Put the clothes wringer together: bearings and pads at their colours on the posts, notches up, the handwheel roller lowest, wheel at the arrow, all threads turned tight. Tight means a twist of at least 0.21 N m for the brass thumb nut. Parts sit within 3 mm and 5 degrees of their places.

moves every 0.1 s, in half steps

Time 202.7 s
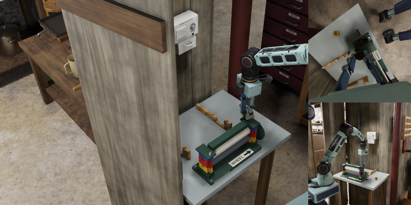C541 R580791563500600499527499404032e639690506

R503500499500586500500
R501500498501578498500e486492488
R498500499501578498500
R498500499500576500500
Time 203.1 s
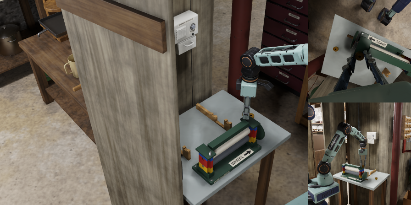C541 R580791563500600499468500405031e635688503

R500500500500572500500
R501500498500546500500
hold
hold
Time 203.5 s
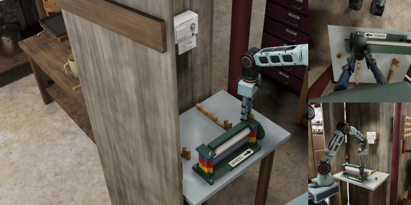C541 R580791562500600500444499417031e633687501

R500500500500500500514
hold
hold
hold
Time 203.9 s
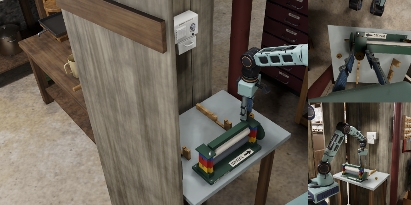C541 R580790562500600500444499417045e633687501

hold
R500500500
R500496500
R500476500500496500500
R501456503500488500503
